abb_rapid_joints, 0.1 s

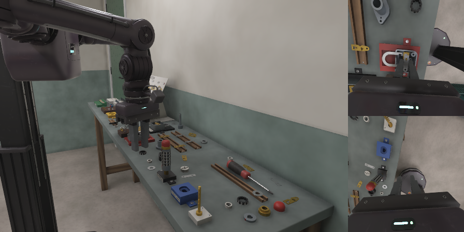R joints 98 79 -109 117 -80 -3 -3, 382 -360 171, 0 0 -100, -77 -64 0, 23. L joints 88 40 -126 119 -49 -19 -88, 338 123 52, 4 -13 -99, -94 -34 1, 12. Torso joints 852. Base. Camera 409 -974 411, 10 96 -26, 99 -11 -1
T_ROB_R: MoveAbsJ [98.3,79.4,-108.6,116.6,-79.8,-3.4,-3.2], vmax, fine, tool0;
T_ROB_R: g_MoveTo 22.5;
T_ROB_L: MoveAbsJ [88.4,40.0,-126.3,119.4,-48.5,-18.7,-88.3], vmax, fine, tool0;
T_ROB_L: g_MoveTo 12.3;
Set_torso [851.6];
Set_base [0.0,0.0,0.0];

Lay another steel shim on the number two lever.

T_ROB_L: MoveAbsJ [87.6,39.2,-126.7,118.7,-48.0,-19.6,-88.8], vmax, fine, tool0;
T_ROB_L: g_MoveTo 8.7;
